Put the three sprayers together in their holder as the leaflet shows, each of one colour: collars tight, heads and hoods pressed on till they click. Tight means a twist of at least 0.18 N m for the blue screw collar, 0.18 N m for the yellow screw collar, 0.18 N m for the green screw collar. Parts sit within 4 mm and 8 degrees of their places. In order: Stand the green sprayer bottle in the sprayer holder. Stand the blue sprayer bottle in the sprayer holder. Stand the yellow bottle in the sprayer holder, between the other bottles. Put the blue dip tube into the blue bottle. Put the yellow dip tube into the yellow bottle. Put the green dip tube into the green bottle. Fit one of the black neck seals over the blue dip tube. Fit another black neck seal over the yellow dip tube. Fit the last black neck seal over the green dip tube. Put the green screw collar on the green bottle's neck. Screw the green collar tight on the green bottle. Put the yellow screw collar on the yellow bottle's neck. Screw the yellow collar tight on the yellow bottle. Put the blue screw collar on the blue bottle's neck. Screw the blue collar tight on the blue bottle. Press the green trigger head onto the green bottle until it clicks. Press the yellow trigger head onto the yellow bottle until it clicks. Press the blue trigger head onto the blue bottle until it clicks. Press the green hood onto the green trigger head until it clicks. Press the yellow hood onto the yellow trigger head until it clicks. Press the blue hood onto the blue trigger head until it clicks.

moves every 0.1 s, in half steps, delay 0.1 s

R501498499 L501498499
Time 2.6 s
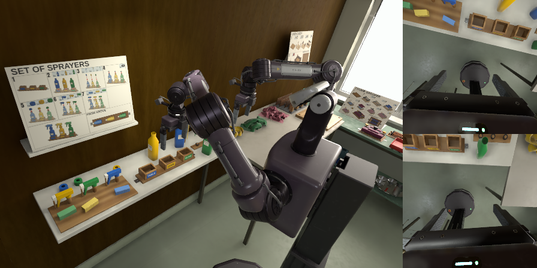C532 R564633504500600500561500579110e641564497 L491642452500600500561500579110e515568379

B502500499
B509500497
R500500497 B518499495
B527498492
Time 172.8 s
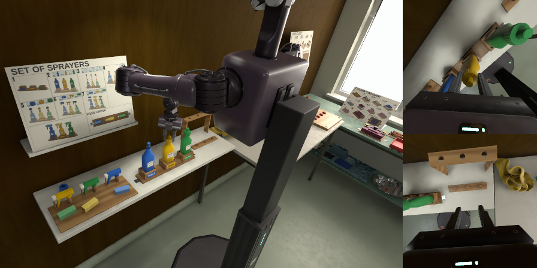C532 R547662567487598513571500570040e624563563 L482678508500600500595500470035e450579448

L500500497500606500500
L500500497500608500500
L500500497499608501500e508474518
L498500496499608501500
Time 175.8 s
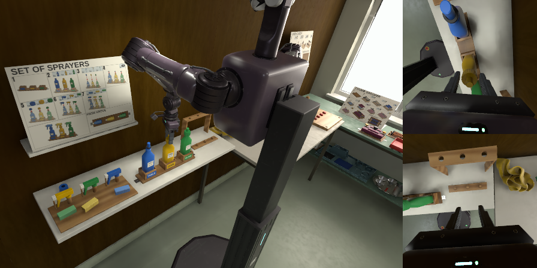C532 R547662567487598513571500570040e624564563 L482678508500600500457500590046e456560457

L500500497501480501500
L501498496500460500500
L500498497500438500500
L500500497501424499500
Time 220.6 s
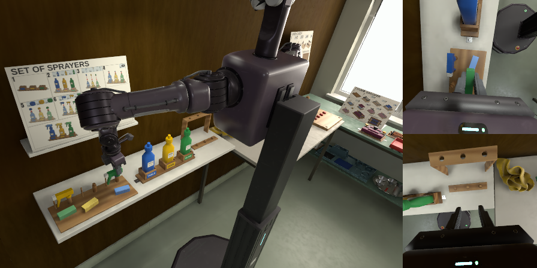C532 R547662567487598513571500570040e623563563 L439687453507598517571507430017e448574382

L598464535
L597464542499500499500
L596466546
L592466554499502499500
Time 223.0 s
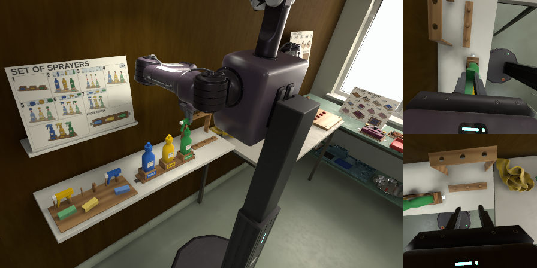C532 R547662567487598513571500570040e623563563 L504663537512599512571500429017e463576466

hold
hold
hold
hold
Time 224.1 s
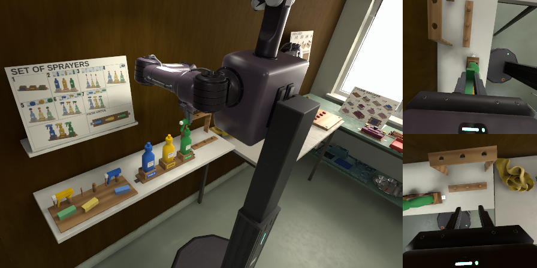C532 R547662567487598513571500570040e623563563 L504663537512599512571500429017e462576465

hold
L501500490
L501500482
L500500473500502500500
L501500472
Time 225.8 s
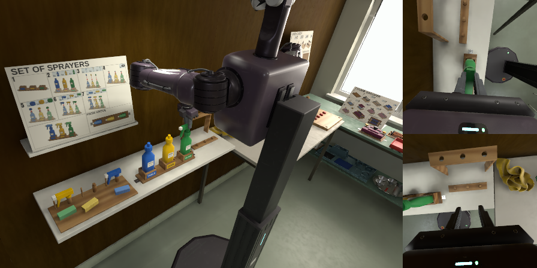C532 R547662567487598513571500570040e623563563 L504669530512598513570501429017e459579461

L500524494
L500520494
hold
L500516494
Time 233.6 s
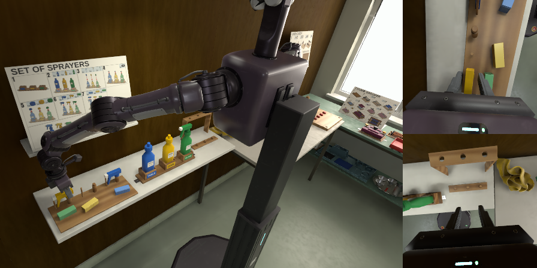C532 R547662567487598513571500570040e624563563 L387706431506598518571508430038e445592407

L503498500501500501462
L503498500
hold
hold
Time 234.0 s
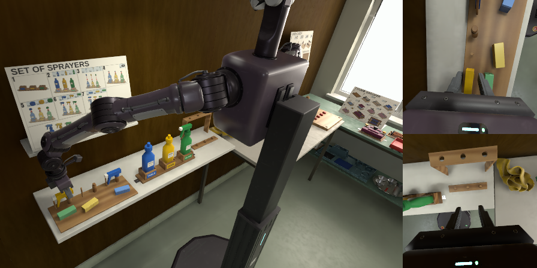C532 R547662567487598513571500570040e624563563 L387707431506598519571509430022e445592407

hold
hold
L503494500
L504482498
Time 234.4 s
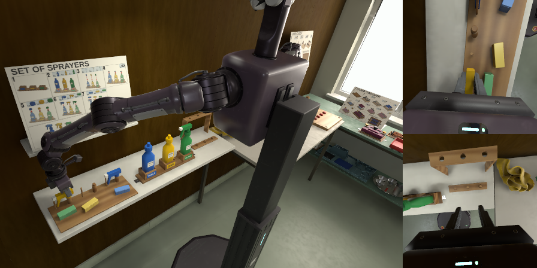C532 R547662567487598513571500570040e624563563 L387706431506598518571509430017e445591406

L507470495
L522454490
L540440488499500499500
L558428501
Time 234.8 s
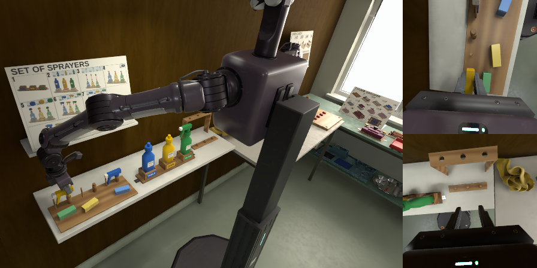C532 R547662567487598513571500570040e624563563 L390699430505598518571509430017e445582395

L569422519
L574422535500500497500
L574426546498500496500
L572432555
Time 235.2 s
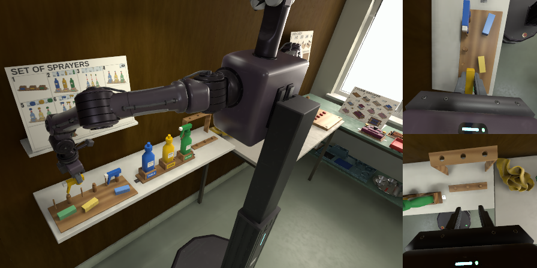C532 R547662567487598513571500570040e623563563 L404683434506598518572508431017e449573380

L572436560497502497500
L572442563
L574446567
L575450569500500497500e488488522
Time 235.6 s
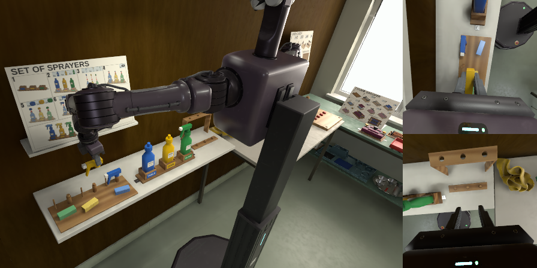C532 R547662567487598513571500570040e623563563 L421668450507598516571506430017e450570379

Re496502502 L574454570e480488534
L573458574499500499500e478490545
L574464576
L575468579500502497500
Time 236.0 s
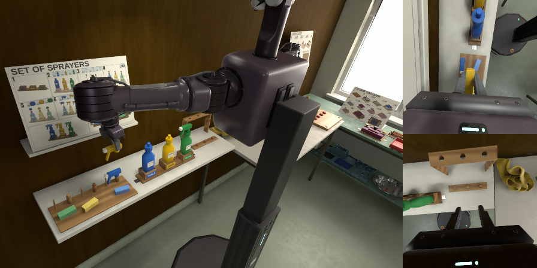C532 R547662567487598513571500570040e623563563 L437659466508599515571505430017e446568387

L576474577498502496500
L575478579
Re497500500 L573484580e484494589
L575490581499500499500
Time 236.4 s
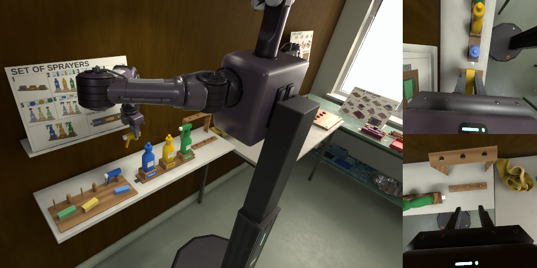C532 R547662567487598513571500570040e624563563 L453654484510599514571503429017e442567403

L575494581
L573504580500500497500
L570512580
L566524573499502499500e518514603
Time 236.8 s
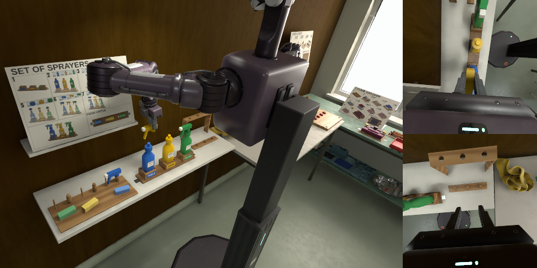C532 R547662567487598513571500570040e624563563 L469655502511599513571501429017e442569424

Re493498502 L560532565e523516591
L539532541501500499500e517518559
L518526516
L504512504
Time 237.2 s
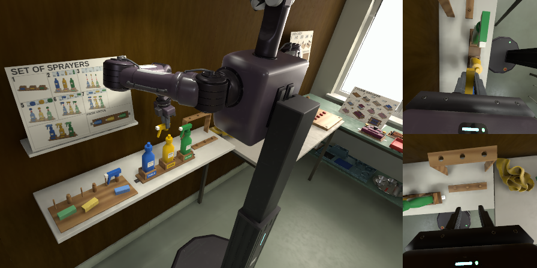C532 R547662568487598513571500570040e624563563 L478661513512599512570500429017e445572438

L501506496500500500500
L501502496
hold
hold
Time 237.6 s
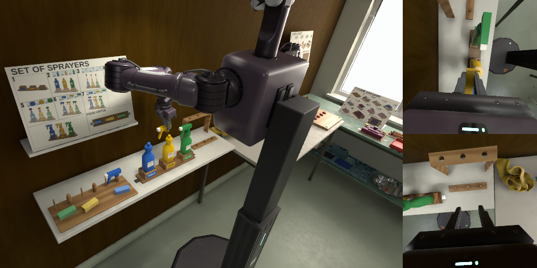C532 R547662567487598513571500570040e624563563 L478663513512599512570500429017e445573438

hold
L500498497
hold
hold
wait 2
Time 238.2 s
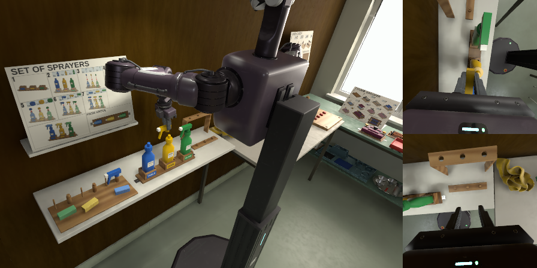C532 R547662567487598513571500570040e624563563 L478663513512599512570500429017e445573438

L498500496
L497500494
hold
hold
hold
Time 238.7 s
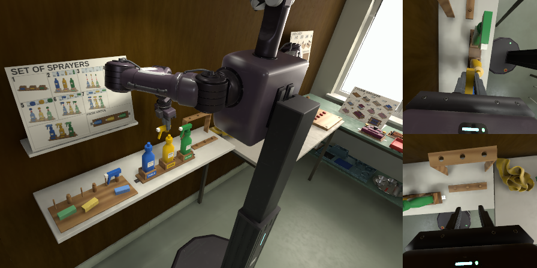C532 R547662567487598513571500570040e624563563 L478663513512599512570500429017e445573438

L505500491
L511500485
L515500481
L516500479
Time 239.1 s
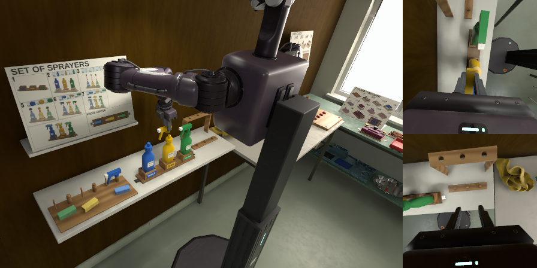C532 R547662567487598513571500570040e624563563 L480664510512599512570500429017e445573437

L515500481
L511502485
L505504491
L501506496
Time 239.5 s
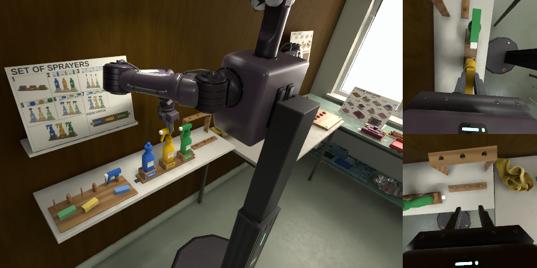C532 R547662567487598513571500570040e624563563 L482664508512599512570500429017e445574436

L500508497
L501510496
L501512496
L500514497
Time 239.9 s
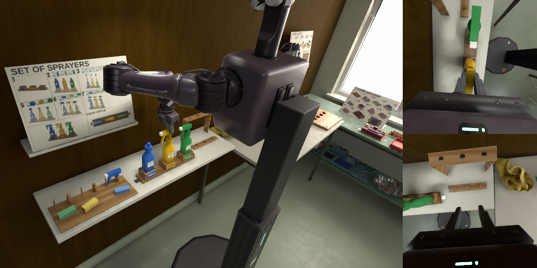C532 R547662567487598513571500570040e624563563 L482666508512599512570500429017e445575436

L500516497
L498520496
L500522494
L500524494
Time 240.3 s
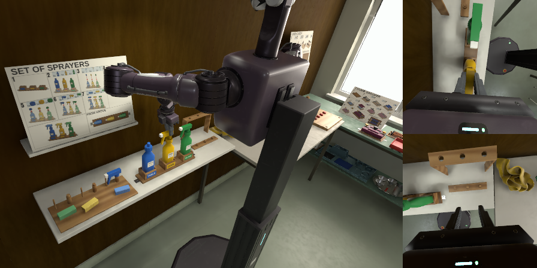C532 R547662567487598513571500570040e623563563 L482669509512598513570500429017e445577436

L500524494
L500518494
L500516494
hold
L500506494
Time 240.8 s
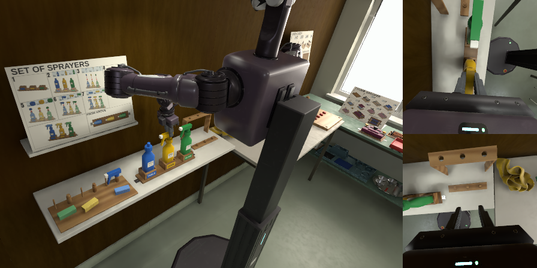C532 R547662567487598513571500570040e623563563 L482670509512598513570500429017e445577436

L500498494
L500492494
L500486494
L501486496
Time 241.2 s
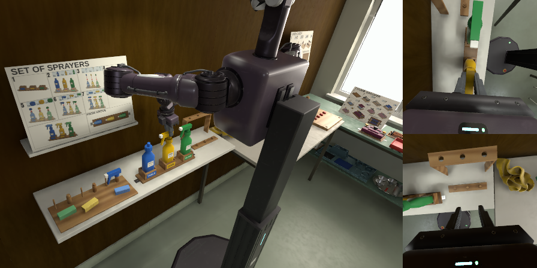C532 R547662568487598513571500570040e623563563 L482669508512599512570500429017e445577436

L503488497
hold
hold
hold
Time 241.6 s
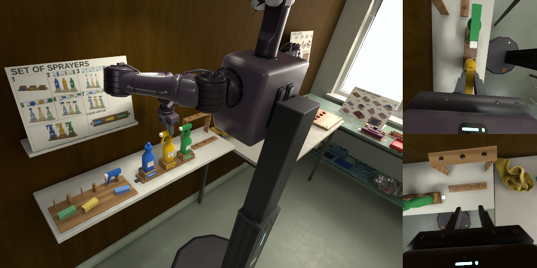C532 R547662567487598513571500570040e624563563 L482667508512599512570500429017e445576436

L500502497
L500506497
L501506496
L501504496500500500516
hold
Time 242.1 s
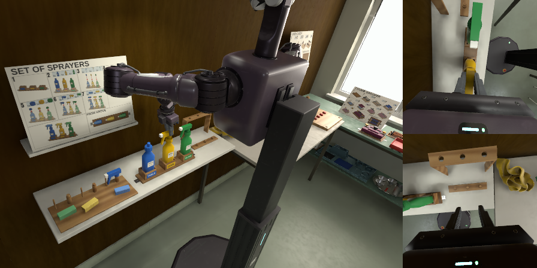C532 R547662567487598513571500570040e624563563 L482668508512599512570500429017e445577436

hold
hold
hold
hold
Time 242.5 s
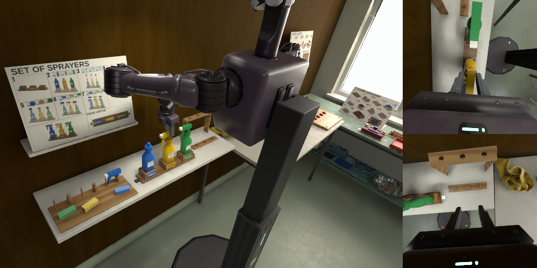C532 R547662567487598513571500570040e624563563 L482669508512599512570500429033e445577436

L500496497
L500484497
L497470494e497480497
L489454485501500501500e492470485
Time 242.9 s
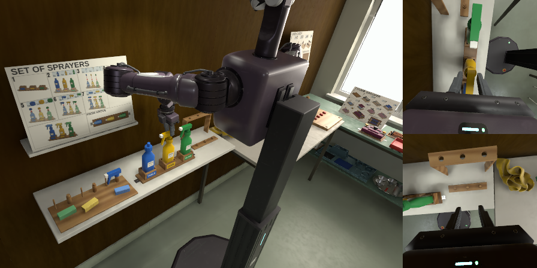C532 R547662567487598513571500570040e624563563 L482665508512599512570500429033e445575435

L479446473500500503500
L459460452497500506500
L440486435498500509505
L433512425498500509500
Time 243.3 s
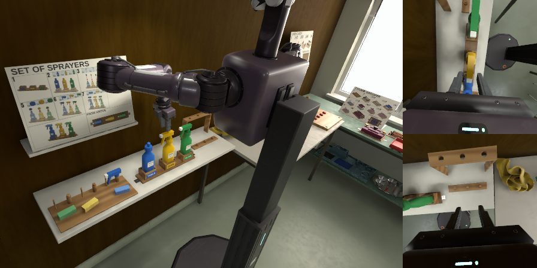C532 R547662567487598513571500570040e624563563 L473658499508599511570502429033e442570425

L431528424497500506500
L431540427497500506500e497504435
L433546431497500506500
L432548435499500507500
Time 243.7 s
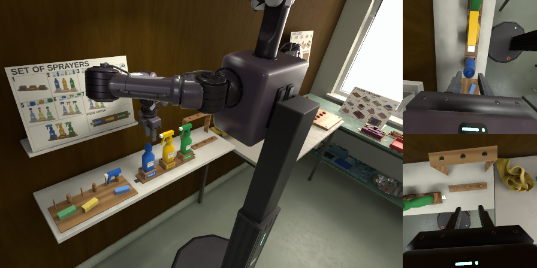C532 R547662567487598513571500570040e624563563 L456667482503600509570504429038e441571410

L433554437499498507500
L434558442499498507500
L432562447496500507500
L431566457496500507500e503516494
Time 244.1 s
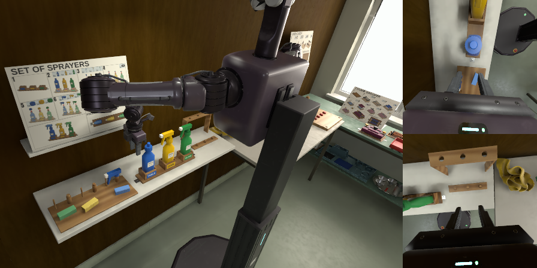C532 R547662567487598513571500570040e624563563 L441681470498600507570506429038e443574400

L433570466499500507500e500514508
L437570483499500507500e500524521
L445566498e499530537
L461548508
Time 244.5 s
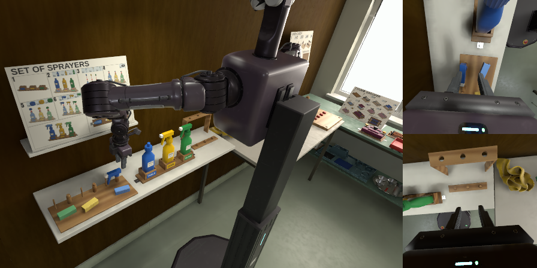C532 R547662567487598513571500570040e624563563 L428696467495600506570508429038e443579404

L478528510
L492512506500498503500
hold
hold
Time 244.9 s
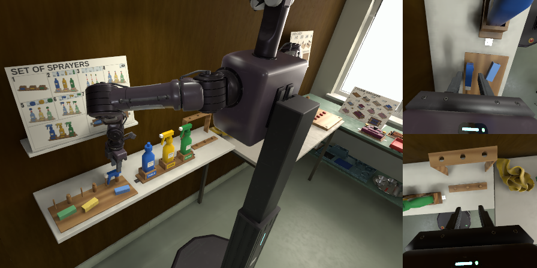C532 R547662567487598513571500570040e624563563 L426698468494600506570508429038e443581407

hold
L501508499
L501518501
L503526503
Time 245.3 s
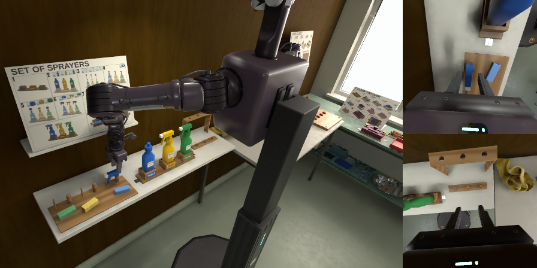C532 R547662567487598513571500570040e624563563 L426700468494600506570509430038e443583408

L500530503
L501526501
L500516500
L501508499
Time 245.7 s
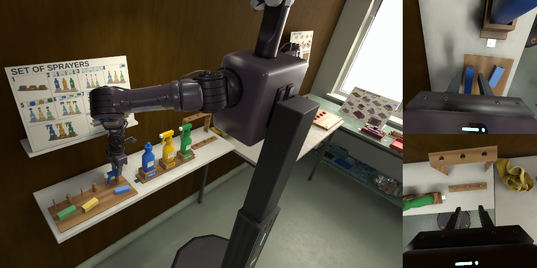C532 R547662567487598513571500570040e624563563 L426706469494600506570509429038e443586411

hold
hold
L501498499503500500462
hold
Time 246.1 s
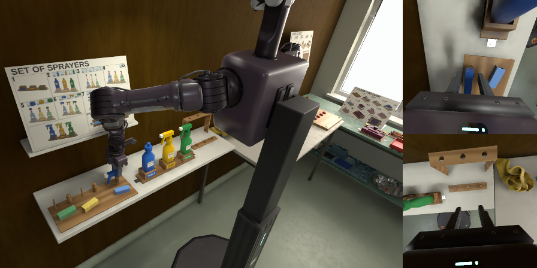C532 R547662567487598513571500570040e624563563 L426707469494600507570509430038e443586411

L501498499500500500500
hold
hold
hold
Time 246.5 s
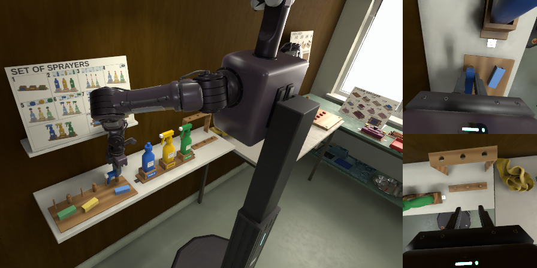C532 R547662567487598513571500570040e624563563 L426706469494600506570509430017e443586411

L501496499
L501486499
L505472494
L516458485
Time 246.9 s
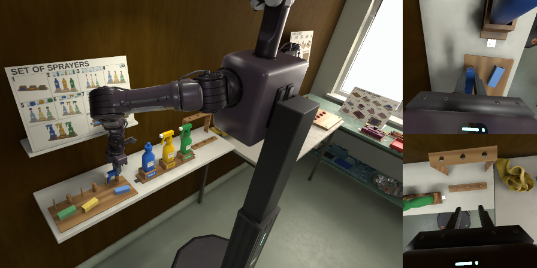C532 R547662567487598513571500570040e624563563 L426703469494600507570509430017e443584409

L531448477
L548434476499500499500e498466463
L561422483e500464465
L565418497497500497500e499468480
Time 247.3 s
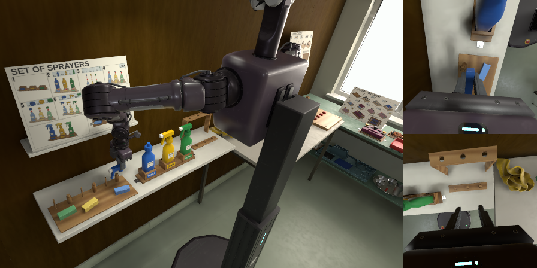C532 R547662567487598513571500570040e624563563 L436689465494600506570509430017e443577399

L567418510496500496500
L566418522496500496500
L565422529
L566424538497500497500
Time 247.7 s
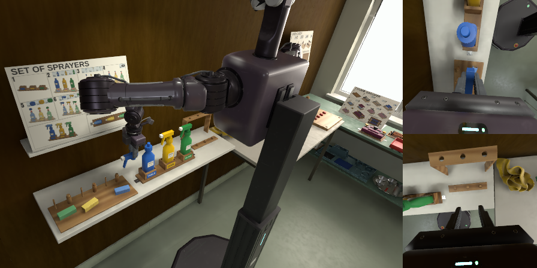C532 R547662567487598513571500570040e623563563 L450672469496600504571506429017e442572400

L563428547496500496500
L558438558496502496500e491468581
L547454567496502496500e497448595
Re496502502 L523484567e504458590
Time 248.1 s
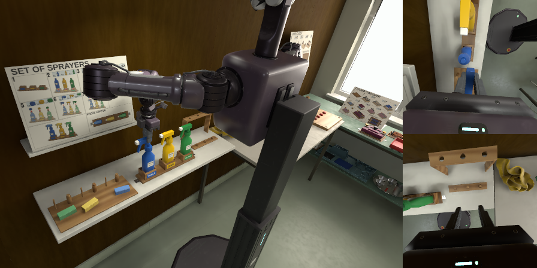C532 R547662567487598513571500570040e623562563 L462658484499600501570502429017e441564415

L502510561498500496500e508490572
L491520540e506508546
L488518519
L492512503501500501500
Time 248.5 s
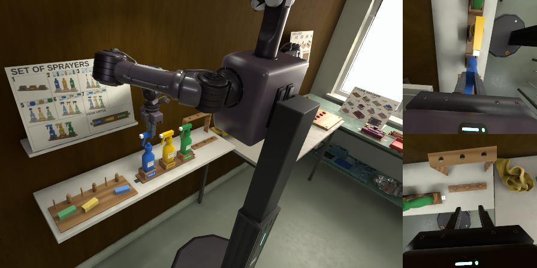C532 R547662568487598513571500570040e624563563 L461662492500600500570500429017e442563426

L497506500
hold
L500500500
hold
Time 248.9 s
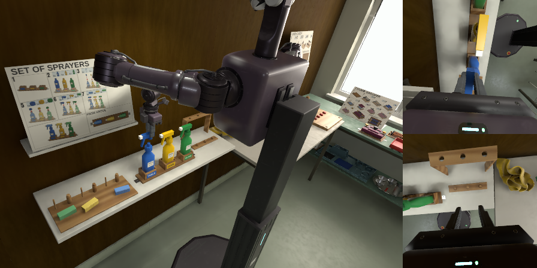C532 R547662567487598513571500570040e624563563 L460663492500600500570500429017e442564427

hold
hold
hold
hold
L501500490
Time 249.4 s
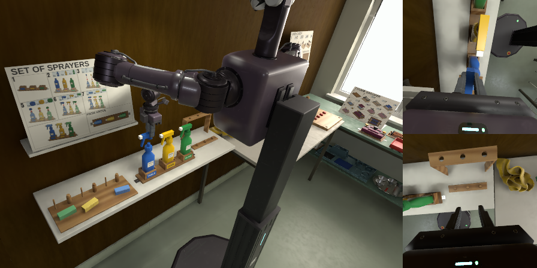C532 R547662567487598513571500570040e624563563 L460663492500600500570500429017e442564427

L499500483
L499502477
L500502473501500499500
L500502476
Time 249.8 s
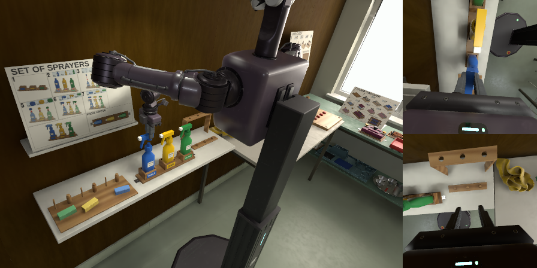C532 R547662567487598513571500570040e624563563 L460663488500600501570500429017e442564423

L501502482
L501504490499498499500
L500506494
L500508497500500500500
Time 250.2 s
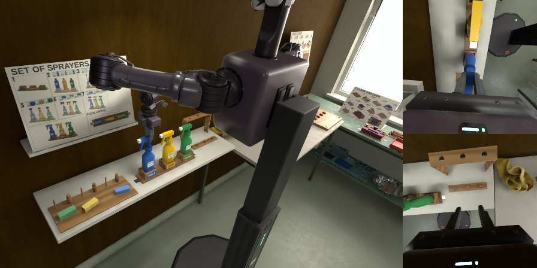C532 R547662567487598513571500570040e624563563 L460664486501600500571499429017e441565421

L500510497
L500514497
L501514499
L503516497
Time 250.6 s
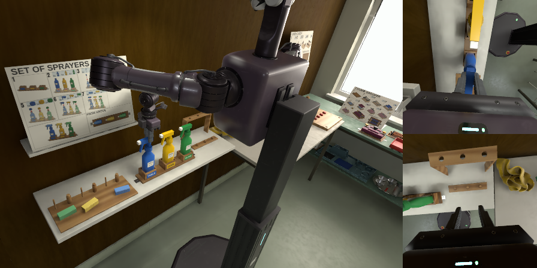C532 R547662567487598513571500570040e624563563 L460667486501600501571500429017e441566421

L501520496
L500522497
L500524497
L501524496
